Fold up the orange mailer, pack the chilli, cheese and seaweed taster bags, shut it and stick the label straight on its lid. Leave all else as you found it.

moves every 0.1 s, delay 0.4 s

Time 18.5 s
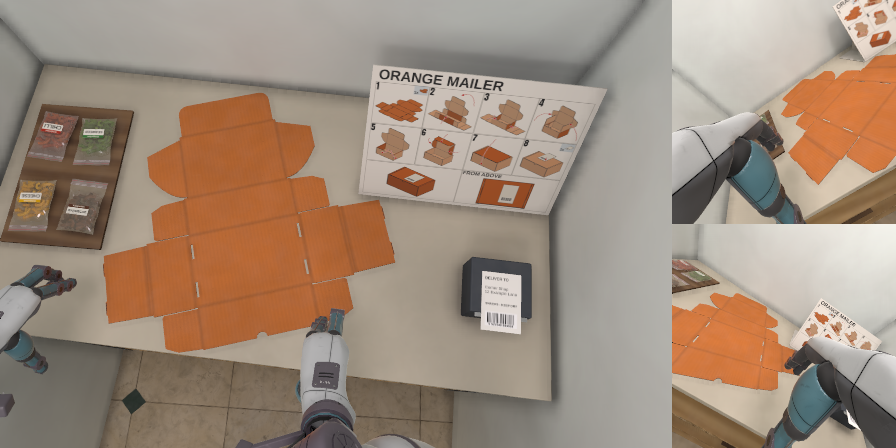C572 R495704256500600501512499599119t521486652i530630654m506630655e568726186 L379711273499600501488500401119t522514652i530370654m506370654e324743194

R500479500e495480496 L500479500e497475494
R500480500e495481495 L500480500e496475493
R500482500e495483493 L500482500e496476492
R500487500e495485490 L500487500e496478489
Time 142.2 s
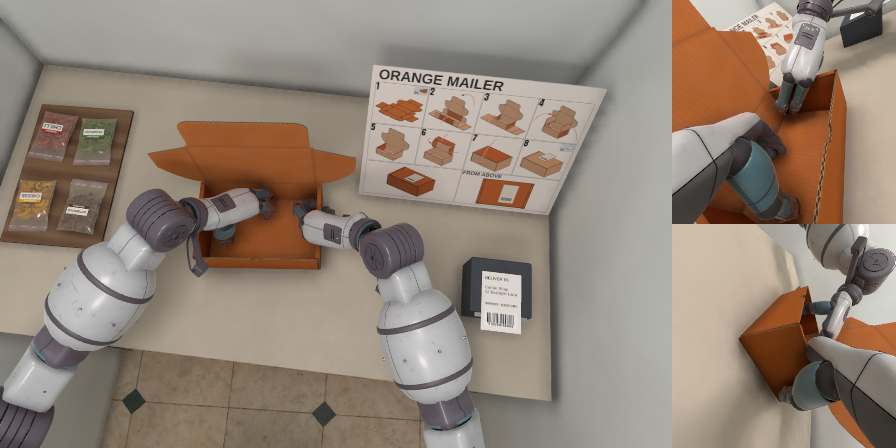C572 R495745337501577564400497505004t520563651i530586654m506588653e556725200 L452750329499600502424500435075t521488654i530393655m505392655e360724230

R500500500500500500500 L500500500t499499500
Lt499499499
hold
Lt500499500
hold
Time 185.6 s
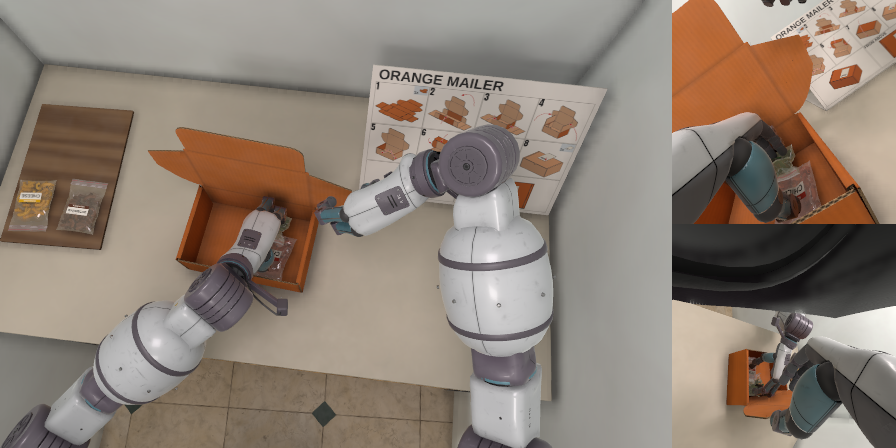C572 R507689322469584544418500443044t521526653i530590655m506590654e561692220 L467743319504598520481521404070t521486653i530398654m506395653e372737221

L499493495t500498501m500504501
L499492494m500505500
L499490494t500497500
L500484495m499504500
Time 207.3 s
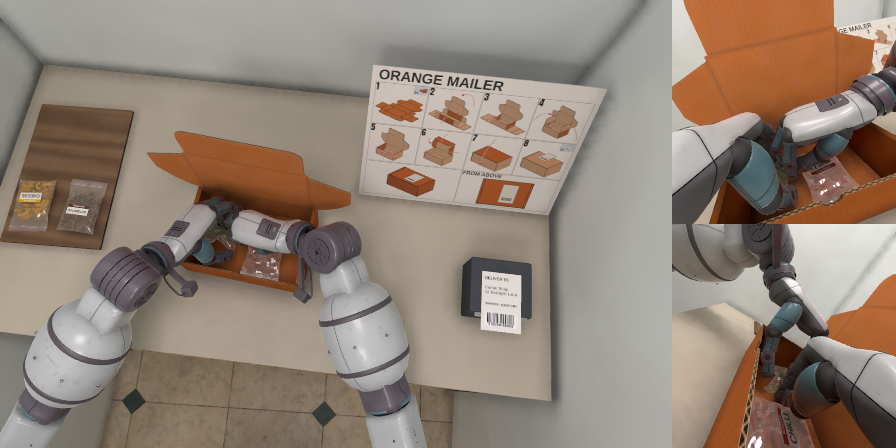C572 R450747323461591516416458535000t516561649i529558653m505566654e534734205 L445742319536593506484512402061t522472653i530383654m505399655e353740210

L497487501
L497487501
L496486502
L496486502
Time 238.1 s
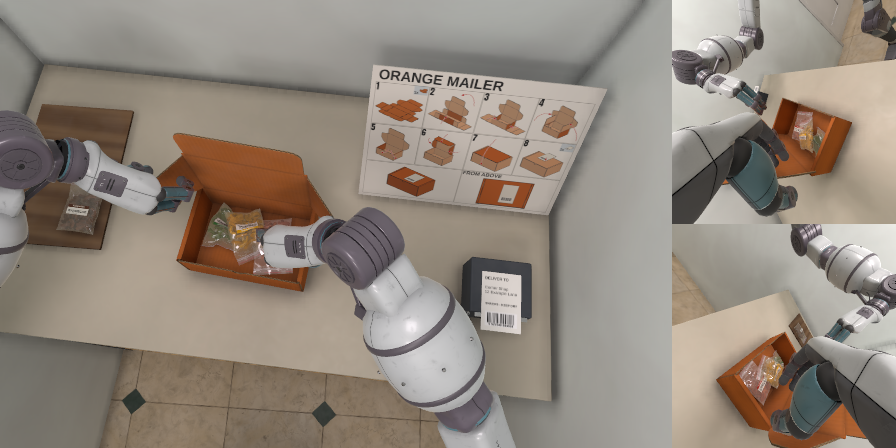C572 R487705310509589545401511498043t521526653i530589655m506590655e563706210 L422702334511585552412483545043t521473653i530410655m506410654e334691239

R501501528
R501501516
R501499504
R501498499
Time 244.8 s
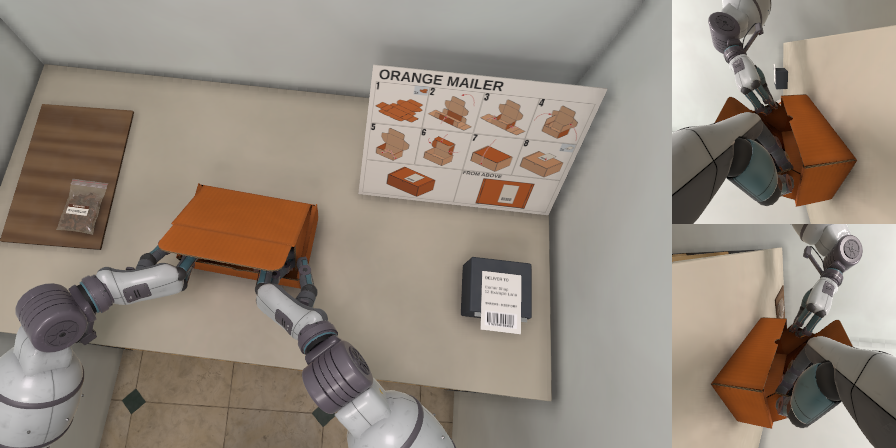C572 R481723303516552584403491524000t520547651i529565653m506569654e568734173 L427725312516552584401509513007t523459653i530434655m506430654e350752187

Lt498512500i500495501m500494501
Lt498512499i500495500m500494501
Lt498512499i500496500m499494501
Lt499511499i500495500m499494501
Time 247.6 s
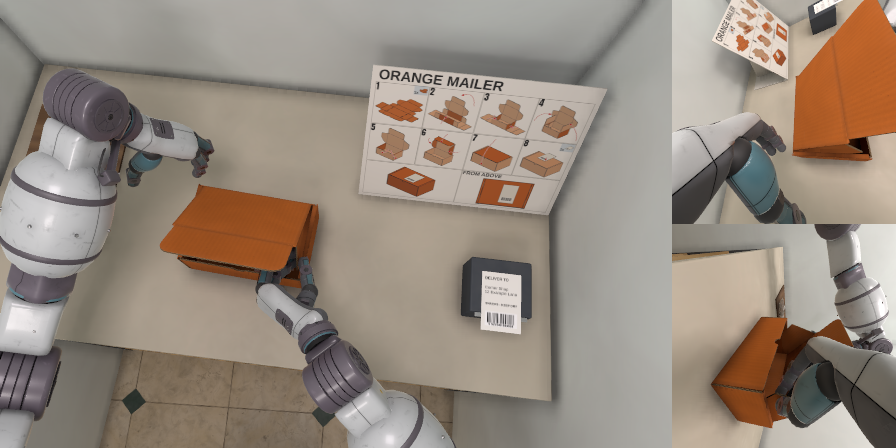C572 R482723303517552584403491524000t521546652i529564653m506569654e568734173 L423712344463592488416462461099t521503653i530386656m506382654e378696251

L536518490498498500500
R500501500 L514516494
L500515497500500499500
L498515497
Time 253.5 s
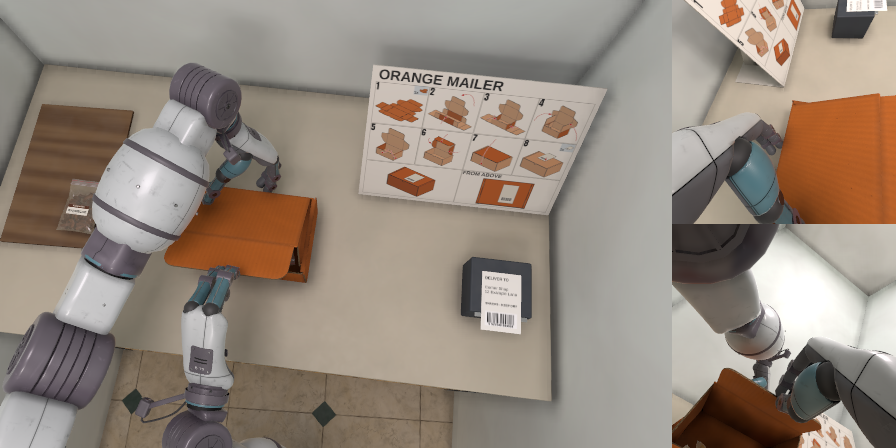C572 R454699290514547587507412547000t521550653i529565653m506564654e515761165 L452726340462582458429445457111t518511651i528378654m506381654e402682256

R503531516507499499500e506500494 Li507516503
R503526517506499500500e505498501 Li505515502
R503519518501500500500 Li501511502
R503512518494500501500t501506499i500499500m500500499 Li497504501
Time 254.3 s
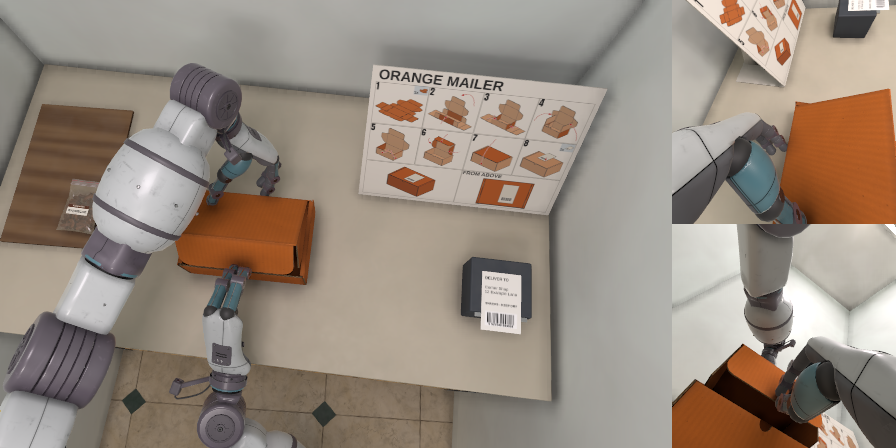C572 R455720298515531594504405530000t521550653i530566653m506562654e521763154 L452726340462582458429445457098t522503653i534389656m506381654e402682256

R500501502497500500500t501508497m500498499 L501510500i503500500
Rt501510497i500495498m500498499 L500511500t500498500i505505501
Rt502511496i500495498 L499512500t500494501i504506502
R499501498t501509497 L499513500500500499500t499489501i505509502
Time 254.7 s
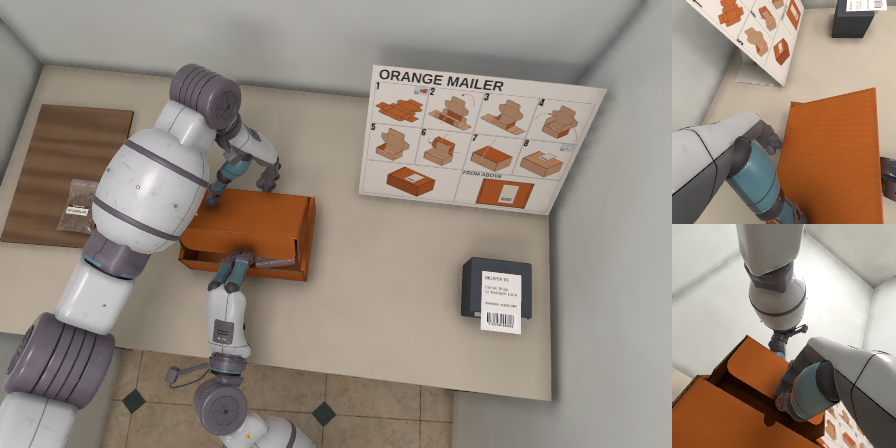C572 R456721304514549586508413549000t521551653i530565654m506563654e518762162 L452726339462582458429445457105t521504653i524376653m506381654e402682256

R499503497t500501499i500501500m500501500 L499515499t499484502i506511503
R499503497t500499500i500502501 L499516499t499480502i507511503
R499502497 L499515498t500479502i505510502
R500501499 Lt501479503i502507502
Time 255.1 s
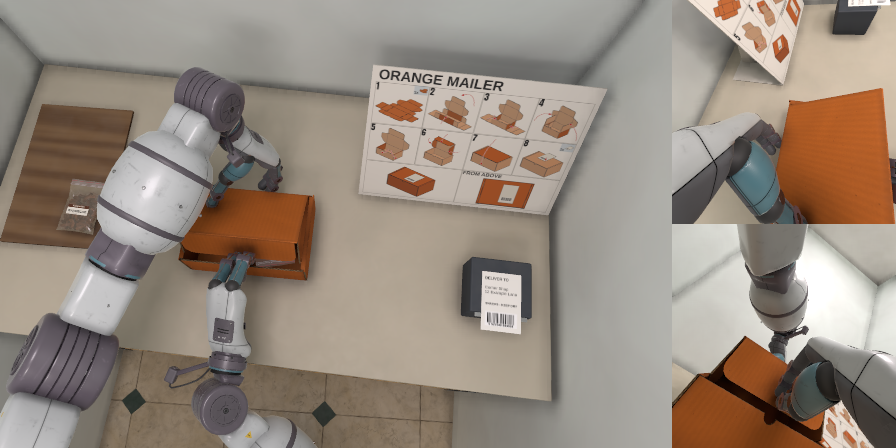C572 R456722303514550585507414550000t521552652i530564653m506562654e519761163 L453729340461582458429444457109t522508652i528378654m506381654e403682256

Lt502481503i499504501
hold
hold
L500509498
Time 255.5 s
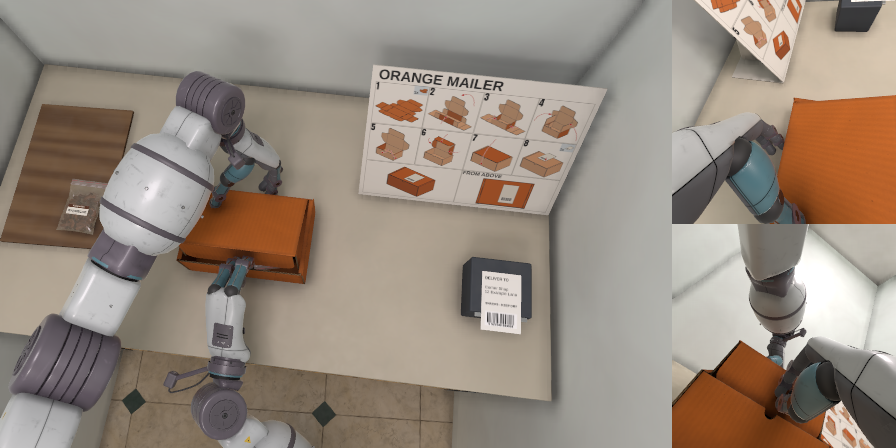C572 R455723301513551585507414550000t521549653i530564653m506563654e519762161 L453732340462582458429444457099t520502653i533384656m506381654e404683256

hold
hold
hold
R500499501 L498511499500500499500
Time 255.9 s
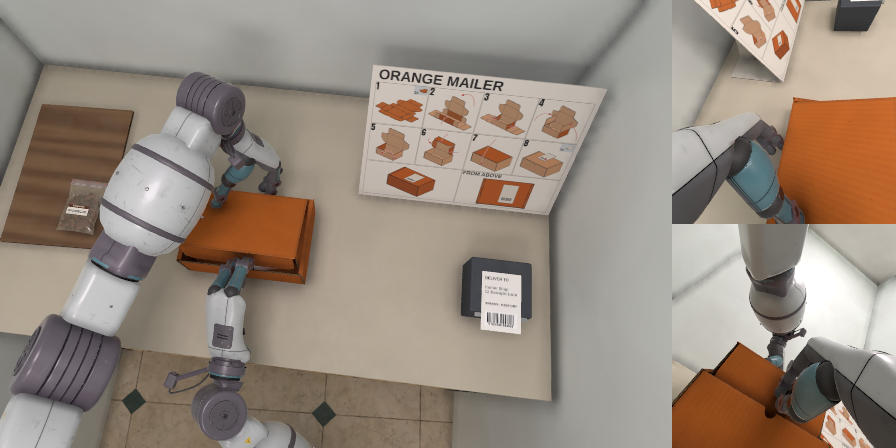C572 R455723301513551585507414550000t521549653i530564653m506563654e519762161 L453732340461582457429444457097t520500654i531384656m506381654e404683256

R500499499 L497512500500499499500
R500499499 L496513500
R499499498 L496513500500499499500t501506498i497495497
R498499491 L496513501500498499500i495493497
R498498484e502502489 L496513501t500503498i494493496
R497497479t501507498i500497499m500499500e503502487 L496510501501499499500t499498499i499497499
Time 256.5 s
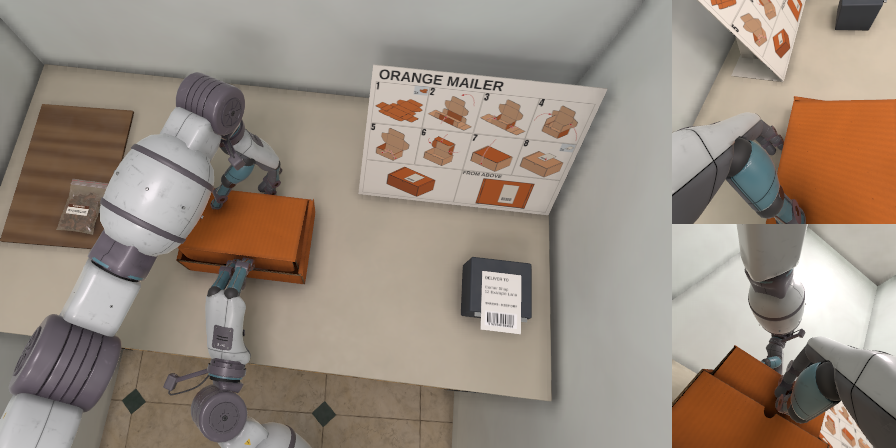C572 R455723300513551585507414550000t521549653i530563653m506563654e519762160 L452733340462582457429444457097t521500654i532384656m506381654e404683256

R497496479t502519493i499489496m500495498e502502487 L497508500t495496500i502502501
R498498487t504529487i499482492m501491496 L499509500t490498500i503503502
Rt503522490i499486493m501493496 L500509501t487497500
Rt502513494i499492496m500497498 L499508502t486493501i501501501
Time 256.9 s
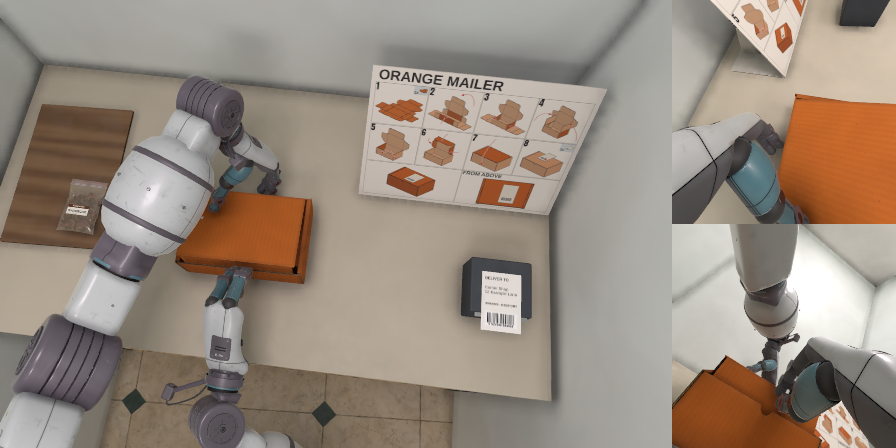C572 R455722295513551585508414550000t521550653i530566654m506563654e519763157 L451736340462581455430443456107t525507652i526378653m506381654e404684256

Rt501505497i498497498m499499499 Lt489489501
Rt500498500i499501501m499502501 Lt497485503
Rt500496501i500502501 Lt504483504
Ri500502501 Lt510481504i501501500
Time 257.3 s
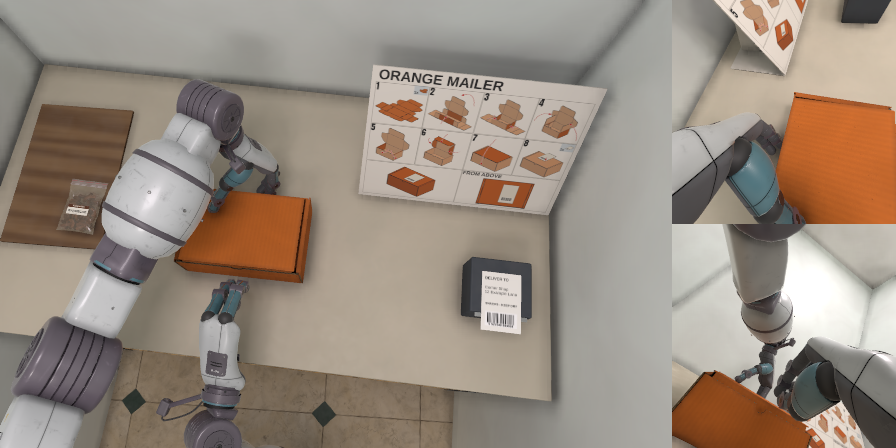C572 R454721290514550585508414550000t521554651i532564653m507561653e520763153 L451738340462581456431443455107t518508652i529380654m506381654e404685255

Lt516482503i501503500
Rt501505499i500497499m500499500 Lt517487501
Rt502517493i499489495m501495497 Lt517492499
R501501501t504528487i499481491m501491495 Lt510497498i500499500
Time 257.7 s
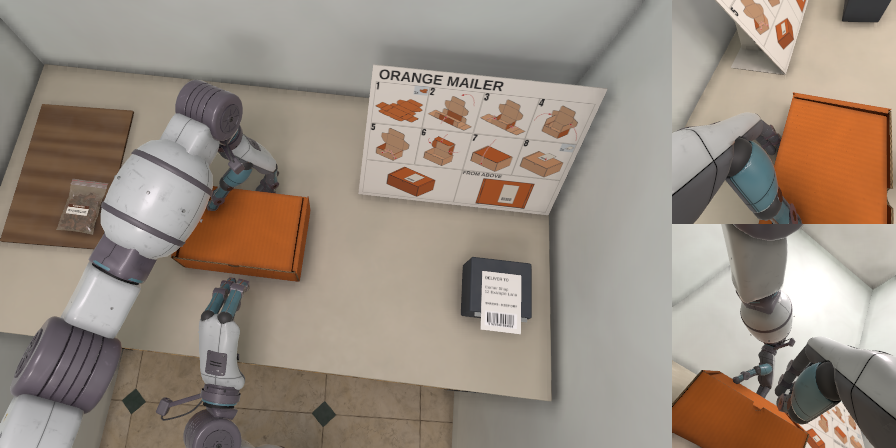C572 R454721290514550585508413550000t520551652i531567654m505563654e520763154 L450738340462581456431443455103t515503654i529380655m506381654e403685255

R501501502t503524489i499484492 Lt501495498
Rt502515494i498490496m501495498 Lt494498499
Rt501507497i497496498m500499499 L501503500t491503500
Rt500499500i498500500m500501501 Lt490506500
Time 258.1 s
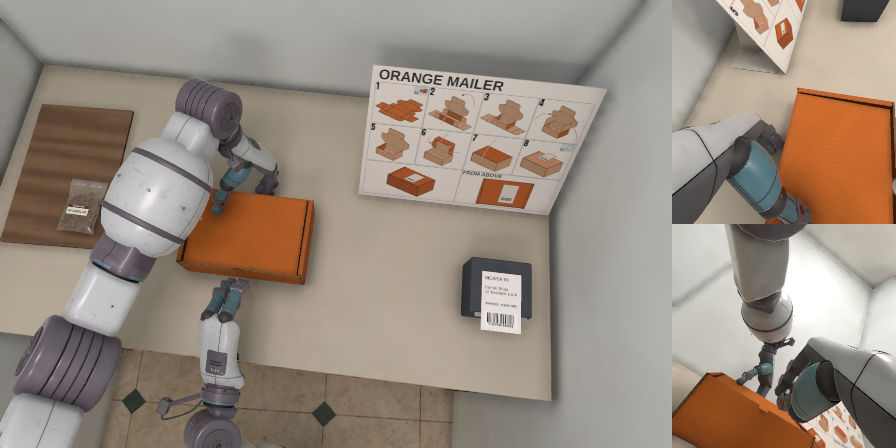C572 R454722290514550585508414550000t521554651i531565654m506562653e520763154 L450738341462581456431443456099t531501654i530382655m506381654e404684256

Rt499494501i500503501m499502501 Lt491504501
Rm500502501 Lt492499501
Lt493495502
Rt500503499i500497499m500499500 Lt493491502
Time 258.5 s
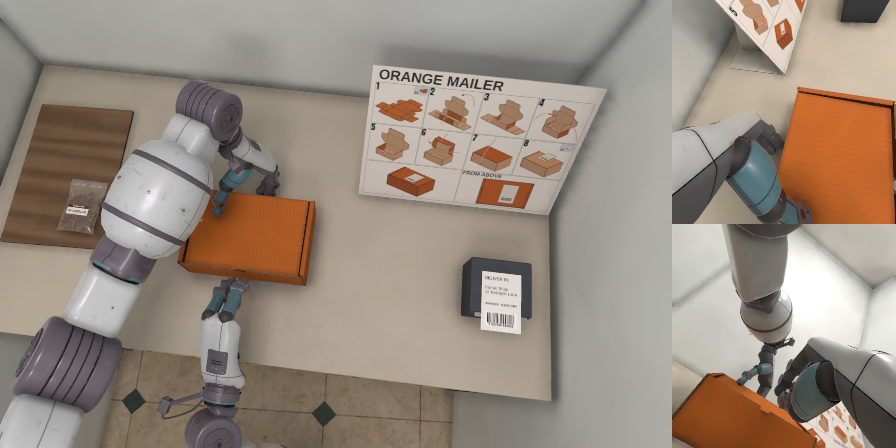C572 R454722291514550585508414550000t521555650i531566654m506562653e520763154 L451738340462581456430444456102t529503652i530381655m506381654e404685255

Rt502516494i499488495m501495497 Lt494488502
Rt504527488i498481492m501491495 Lt495485501
Rt503522491i498486494m501492496 Lt495484500
R500501501t502515494i499490496m500495498 L499503501t497491500i499501500m500501500
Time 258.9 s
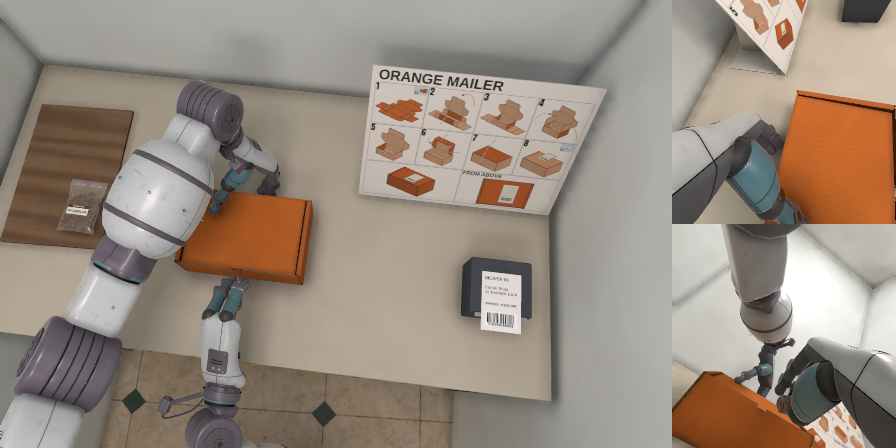C572 R454722291514550585508414550000t520550651i531568655m505564654e520763154 L451738340463582456431444455106t522507653i530381655m506381654e404685255

R513498499492502500500t502508496i499495498m500499499 L497487503504502494500t500504500i499504500m500505500
R529494496481505499500t501493500i500507500m499510501e505496515 L493463506508503486500t501505500i500505500
R537491494475507498500t500478502i500519502m499519501e504493526 L488455506512504481500i500505500m500505500e449515497
R538492492472507497500t499475503i501520502m500515501e499491531 L486464501513505478500i500505500m500505500e444521492
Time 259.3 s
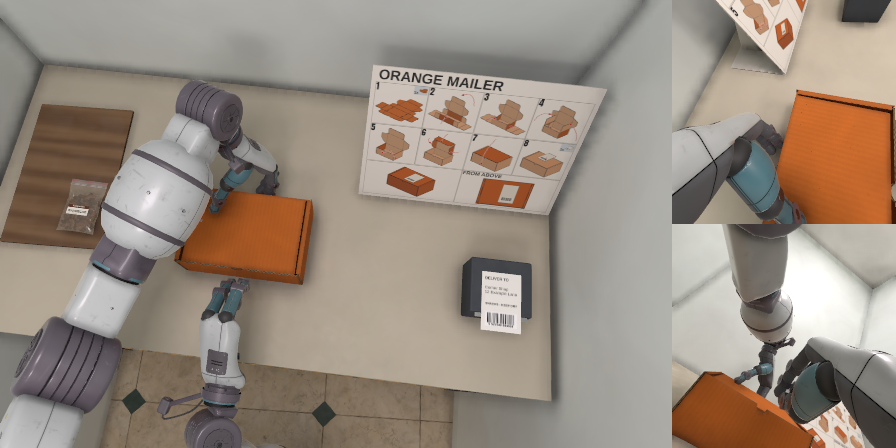C572 R454722291514550585508414550000t520555650i531564653m506562653e520763154 L450738340462581456431443455101t520502653i530381655m506381654e403685255

R540493492472507498500t499481503i499515502m501514501e498490535 L486479497514505476500i500505500m500505500e450533484
R544493493472506499500t500492501 L486487497514505475500i500505500m500505500
R550495492475505500500i499501499m500504500 L486492497514505476500i500505500m500505500
R555495491479503502500t501500500i499499499 L486492497514505476500i500505500m500505500
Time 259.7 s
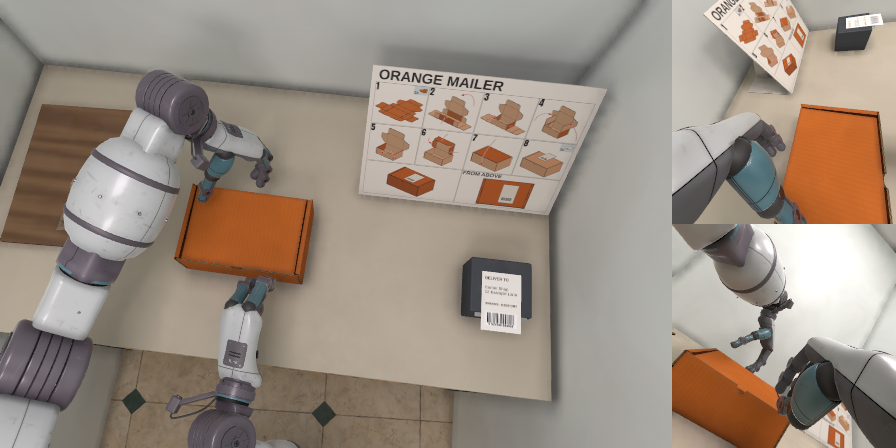C572 R467720288520571567511430571012t520543651i532576654m505575654e522762159 L448724343478593470419465453100t521507653i530387655m506386654e390690255

R558497489484500504500 L486493495514505476500i500505500m500505500
R559498488490498506500t501501500e531493492 L485494493514506476500i500505500m500505500
R559500488496497507500 L482495490514506476500i500505500m500505500
R559501487499496508500m501500500 L479495487514505477500i500505500m500505500
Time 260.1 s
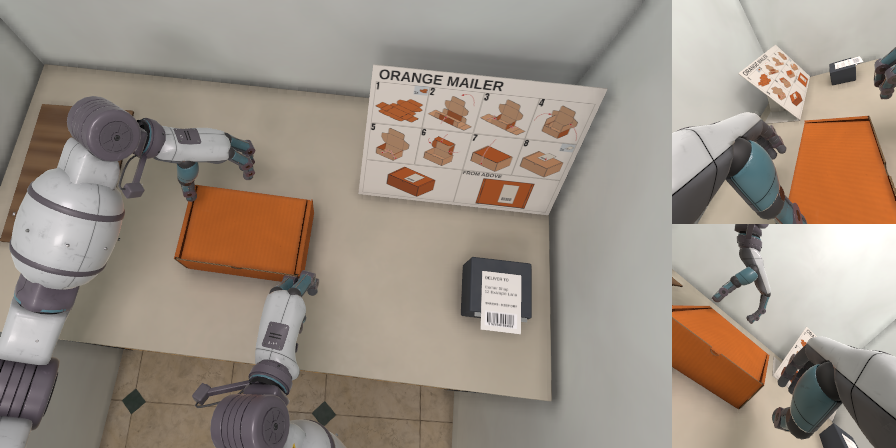C572 R487719283525591534515461591034t520530652i531585655m505584655e523757172 L444719342511599492410506457094t521507653i530393655m506393654e372705246

R558503486502496507500t501502501i500499500 L484497489510503483500i500505500m500505500
R557503485505496506500 L493499495i500505500m499505500
R556504483508497504500 Li500505500m499505500
R556506481511498502500 Li500505500m500505500
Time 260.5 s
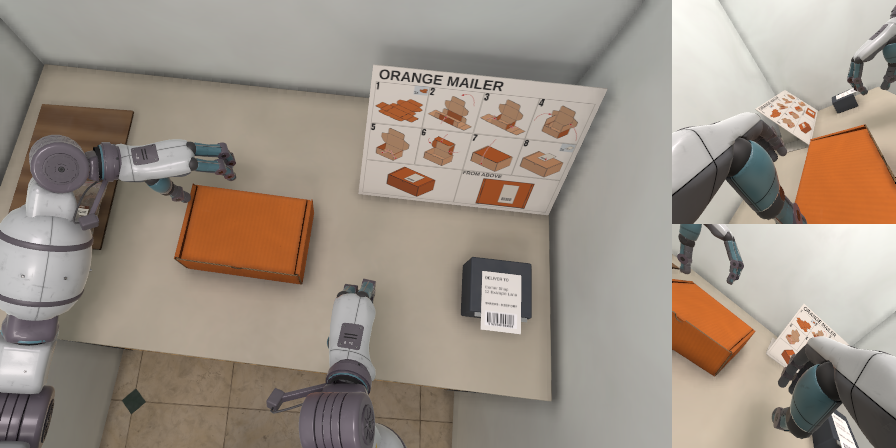C572 R513719278514596523514475596033t521531653i530585655m505584655e535754169 L439715339544589510416545470088t521507653i530399655m506399654e364721234

R555508479513499500500 Li500505500m500505500
R553509478515500498500e499503432 Li500505500m500505500
R553511480518500497500e491503433 Li500505500m500505500
R553515483520500497500e488500436 Li500505500m500505500
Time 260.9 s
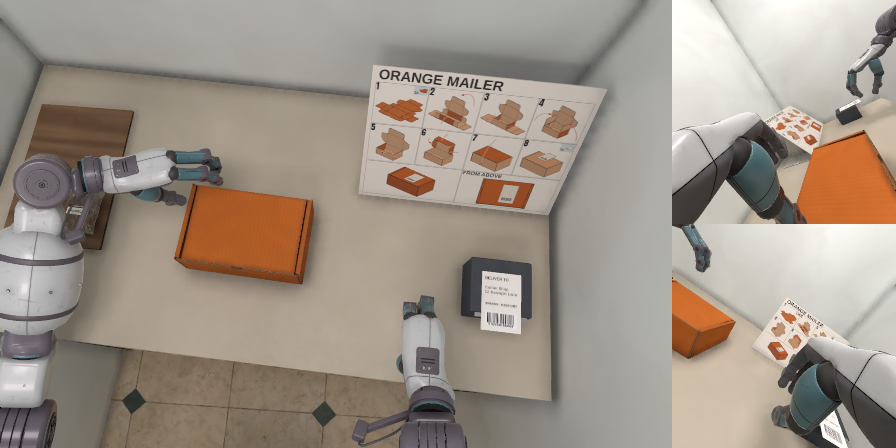C572 R537720272505595532511468594031t521533653i530584655m506584655e548754150 L436714337554583515421556475082t521507653i530405655m505405654e362728227

R550520490521501497500e481502448 Li500505500m500505500
R546525498523501497500e484500460 Li500505500m500505500
R535524501519501498500e491498472 Li500505500m500505500
R518514501510501499500e496498487 Li500505500m500505500
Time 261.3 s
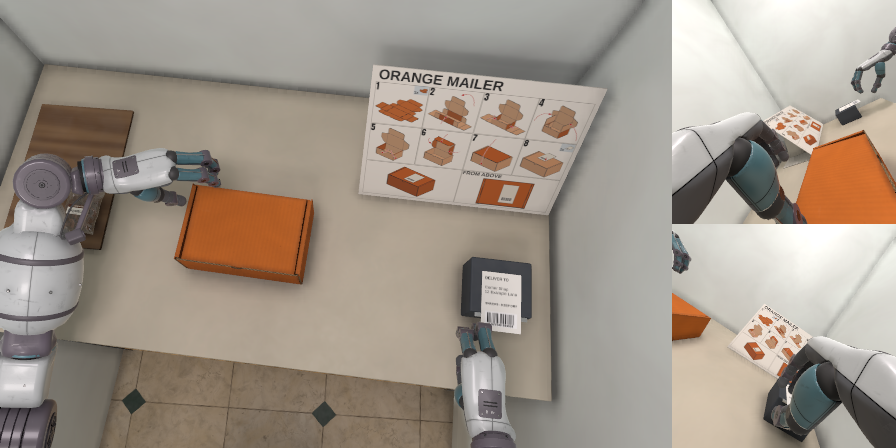C572 R561723264506584554509446584031t521533653i530584655m506584655e550755121 L436714337554583515421556475075t521507653i530411655m506411654e362728228

R504505501503501499500e496500498 Li500505500m500505500
R499502501 Li500505500m500505500
Li500505500m500505500
Li500505500m500505500
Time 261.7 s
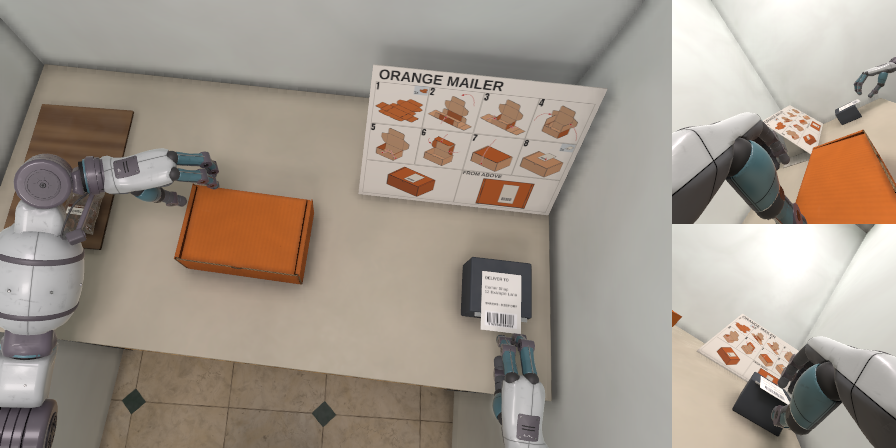C572 R578731264508565575507424565031t521533653i530584655m506584655e546754103 L436714337554583515421556475069t521507653i529418655m506417654e362728228

Li500505500m500505500
R498500500 L501500500i500505500m500505500
Li500506500m500505500
Li500506500m500505500
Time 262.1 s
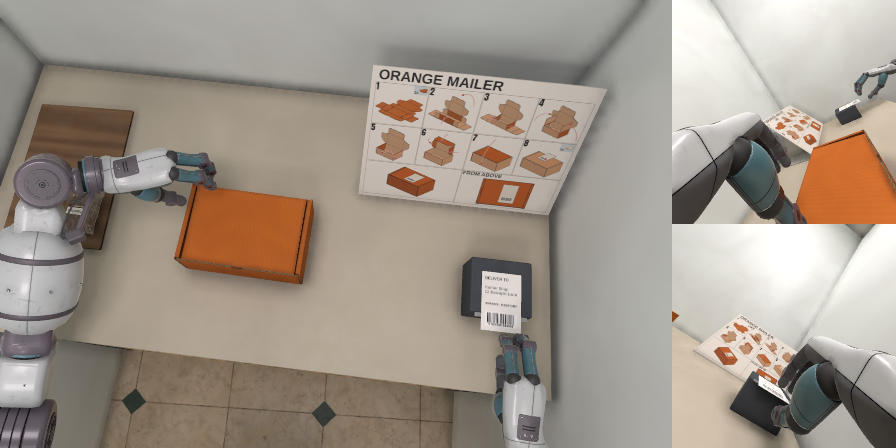C572 R579731264509565576507424564031t521533653i530584655m506584655e545754102 L436714337554583515421556475063t521507653i529424655m506424654e362728227

Li500506500m500505500
Li500505500m500505500
Lt500492501i500505498m500502499
Lt500499500i500502500m500501500
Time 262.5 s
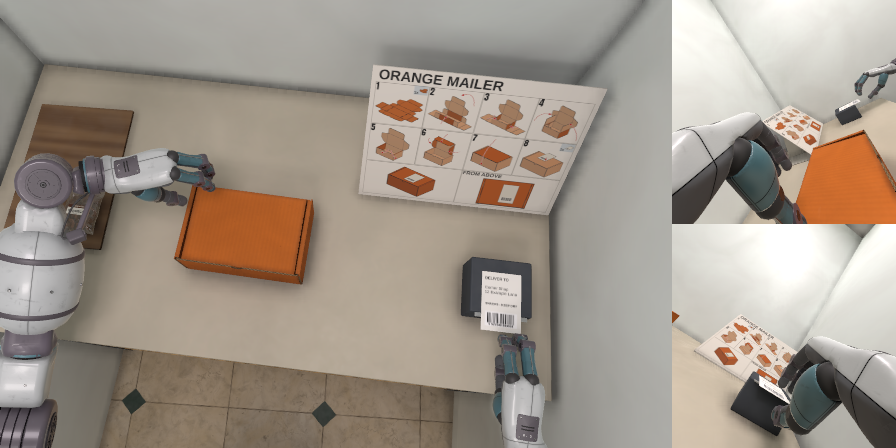C572 R578731264509565576507424564031t521533653i530584655m506584655e544754102 L436714337554583515421556475057t521507653i529430655m506430655e363728228

Lt500497500m500501500
Lt500498499
hold
Lt500497500
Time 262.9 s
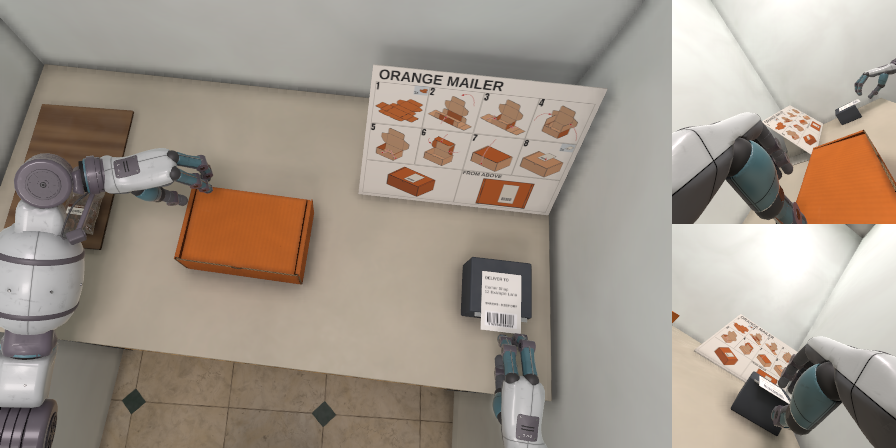C572 R578731264509565576507424564031t521533653i530584655m506584655e544754102 L436714337554583515421556475047t521503654i529437654m506435654e363728228

Lt500495500
Lt500494500
Lt500494500
Lt500493500
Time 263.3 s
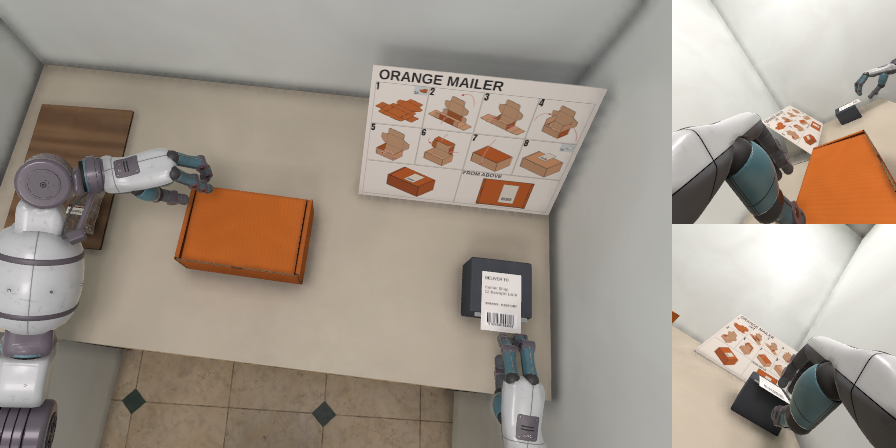C572 R578731264509565576507424564031t521533653i530584655m506584655e544754102 L436714337554583515421556475044t521501653i529436655m506435654e363728228

Lt500492500
Lt500490500
Lt500489500
Lt500488500
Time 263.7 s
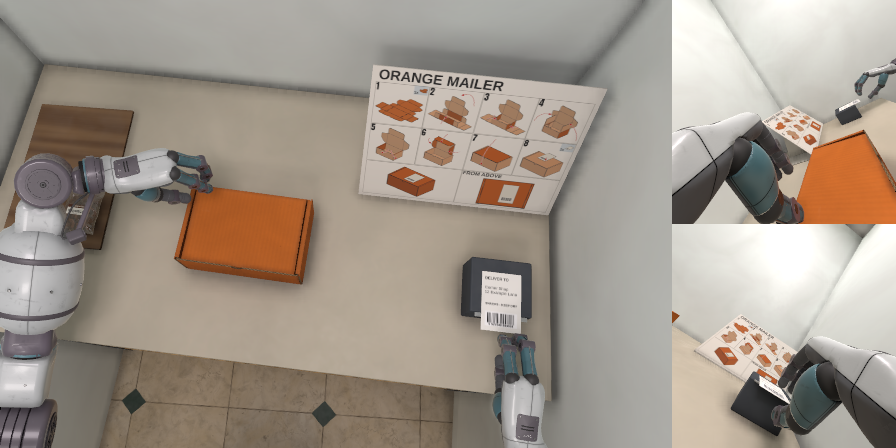C572 R578731264509565576507424564031t521533653i530584655m506584655e544754102 L436714337554583515421556475038t522494653i529436655m506435654e363728228

Lt500488500
Lt500488500
Lt500489500
Lt500490500
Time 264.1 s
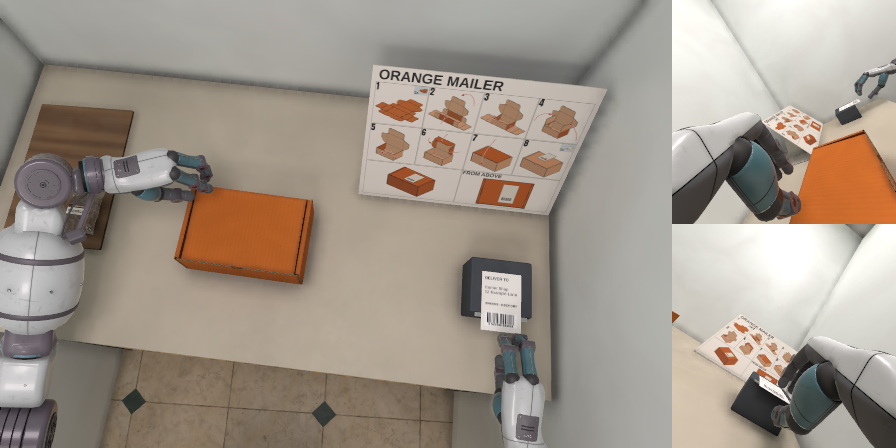C572 R578731264509565576507424564031t521533653i530584655m506584655e544754102 L436714337554583515421556475026t522483653i529436655m506435654e363728228

Lt500491500
Lt500492500
Lt500493500
R501501504 Lt499493500
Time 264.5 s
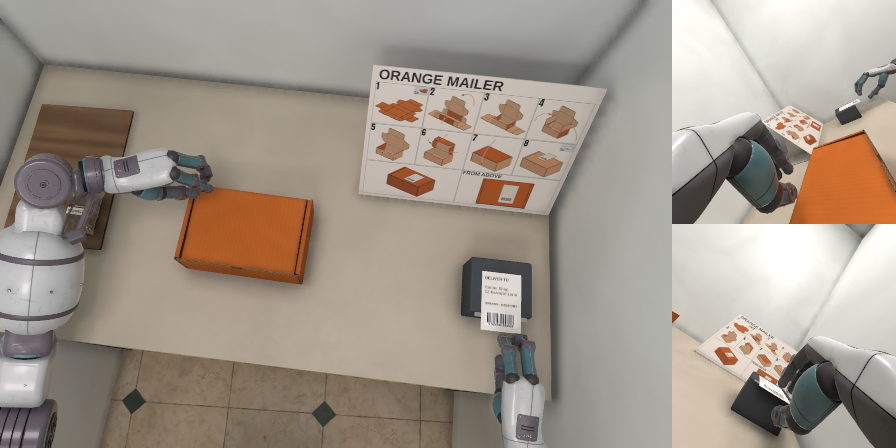C572 R578731264509565576507424564031t521533653i530584655m506584655e544754102 L436714337554583515421556475012t522469653i529436655m506435654e363728228

R502503512 Lt499493500
R502504518 Lt500493500
R502503519 Lt500493499
R502501519 Li500502499m500501500
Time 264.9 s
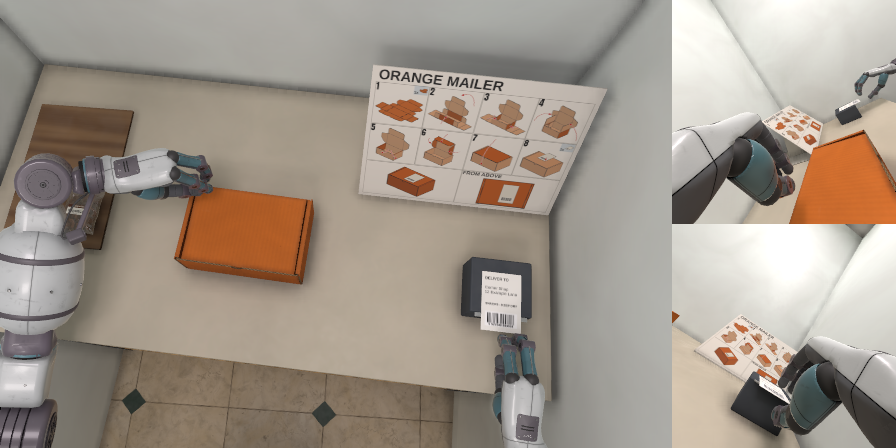C572 R578731264509565576507424564031t521533653i530584655m506584655e544754102 L436714337554583515421556475003t522459654i529436655m506435654e363728228

R502501518 L500500499t502485494i500510495m500505497
R502500514 Lt502481493i500513494m501506497
Lt501490497i500507497m500503499
R500500501 Lt500499499i500502499m500499501
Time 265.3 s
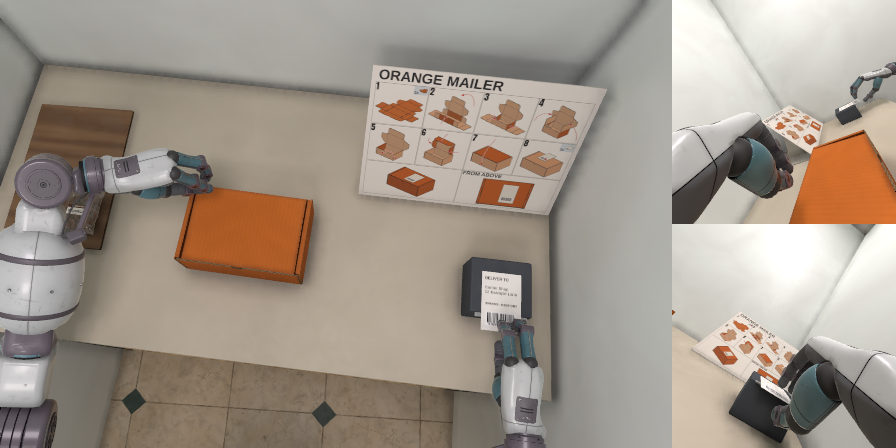C572 R579732272509565576507424564031t521533653i530584655m506584655e545755109 L436714337554583515421556475000t521452653i529435655m506435654e363728228

Lt500501500i499501500m500498501
hold
hold
R500500500t500502500i500499500m500498500 Li500502499
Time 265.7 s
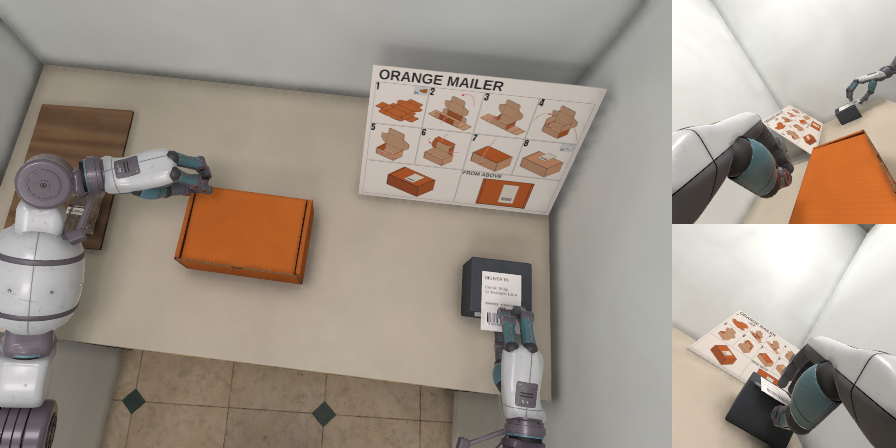C572 R580733276509565576507424564031t521533653i530584655m506584655e546756115 L436715337554583515421556475000t521449652i531436654m506439653e363728227

R500499499t500505500i500495500m500495500
Rt500505500
R500500500t500505500i500495500m500495500
R500501501t500505500i500495500m500495500
Rt500505500i500495500m500495500
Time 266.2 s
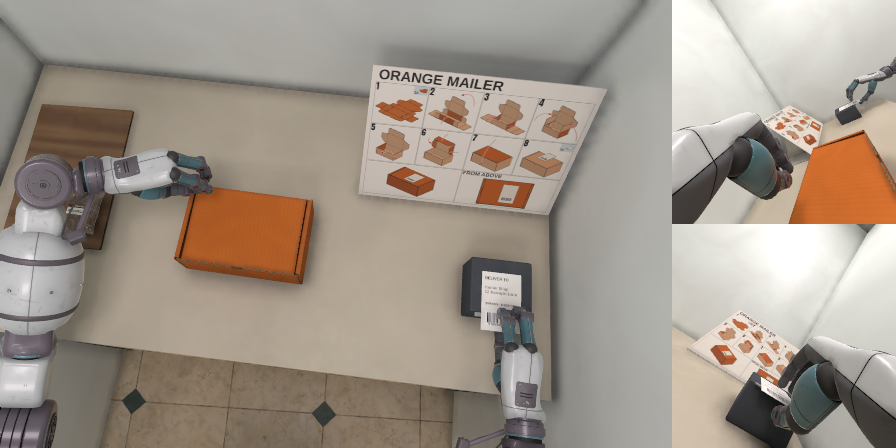C572 R579733276509565576507424564030t521533653i530583655m506584655e546756115 L436714337554583515421556475000t521451653i530436655m506437654e363728227

Rt500505500i500495500m500495500
Rt500505500i500495500m500495500
R500499500t500505500i500495500m500495500 Lt501498500i500502499
Rt500505500i500495500m500495500
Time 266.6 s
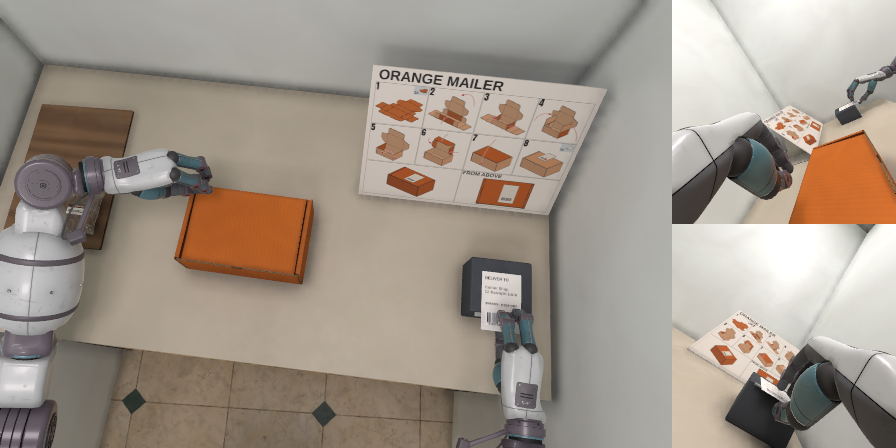C572 R579732276509565576507424564018t522539654i530577655m506577655e546756115 L436714337554583515421556475000t521451653i530436655m506437654e363728227

R500498500t500505500i500495500m500495500
Rm500499500
Rt500506497i499496498m500498498
Rt501512495i499492496m500496497
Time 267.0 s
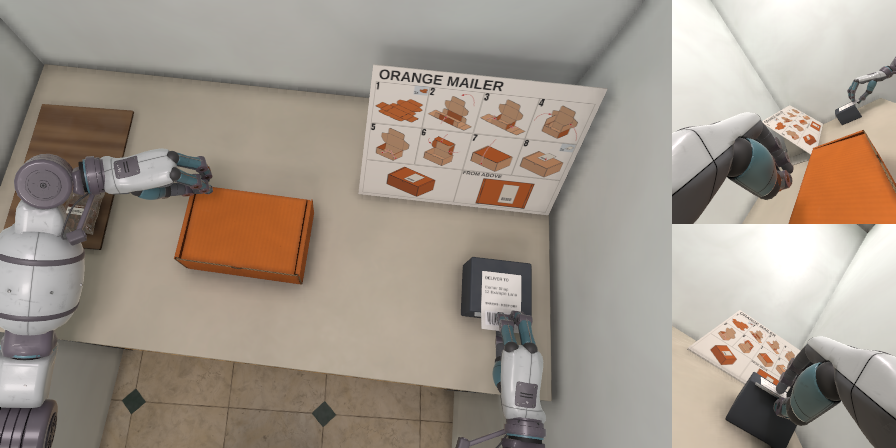C572 R579732276509565576507424564006t522545654i530571655m506571655e546756115 L436714337554583515421556475000t521451653i530436654m506437654e363728227

R500500500t502517493i499488494m500493496
Rt502515494i500488495m500494497
Rt502514495
hold
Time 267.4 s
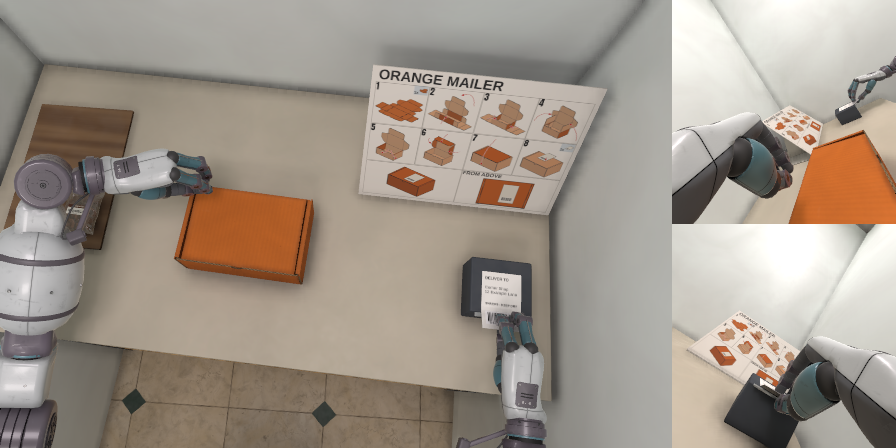C572 R579732276509565576507424564000t522548654i530569655m506569655e546756115 L436714337554583515421556475000t521450653i530436654m506437654e363728227

R500500498i499489496
R500496497
R500491495
R499488493
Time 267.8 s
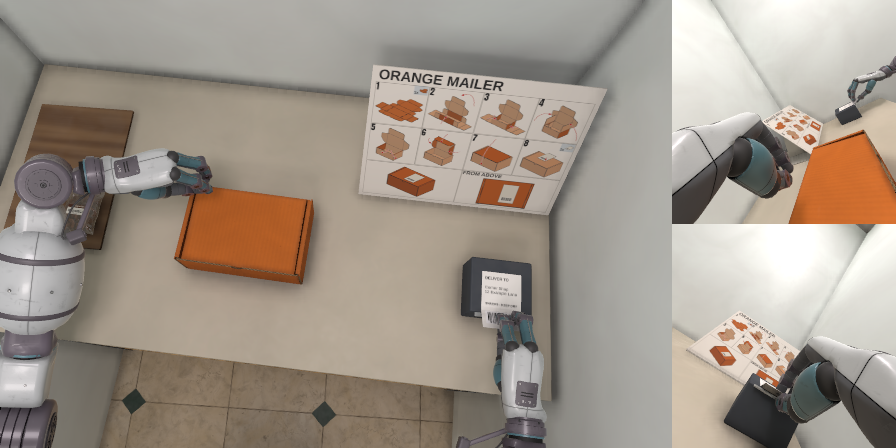C572 R580732277509564576507424564000t522551652i530568654m506569654e546756115 L436715337554583514421556475000t521450653i530436654m506437654e363728227

R499488494
R499484495e498502502
R499480494t501504499i500493497m500497499e499501503
R499478493e502500502
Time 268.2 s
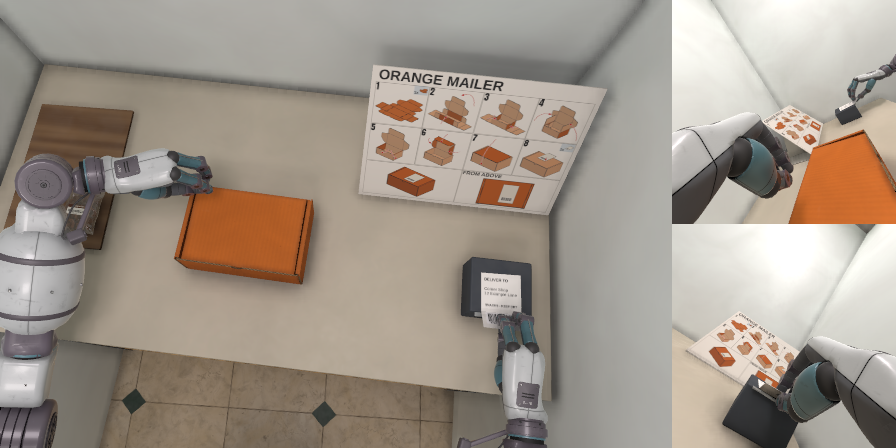C572 R580730276509565576507424564000t522552652i530567654m506568654e547756115 L436715337554583514421556475000t521450653i530436654m506437654e363728227

R500477493e503499502
R499478493t501506498m501498499
R495479495
R475484504502500501500
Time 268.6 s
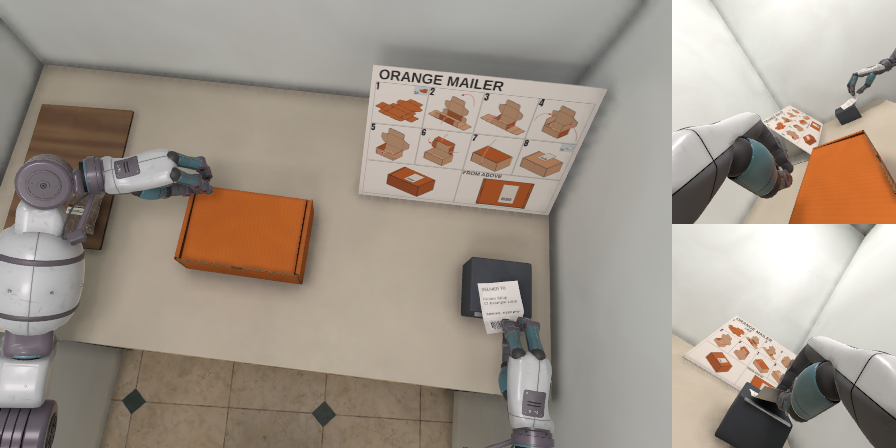C572 R579723273509565576507424564000t522553651i530567654m506567653e546756115 L437715337554583514421556475000t521450653i530436654m506437654e363728227

R453489513503501501500
R442491518503501501500t500507498i499492498m500497499e447523533
R440490519503501501500t500506498i499493498e448519532
R442491519503501501500e462512523
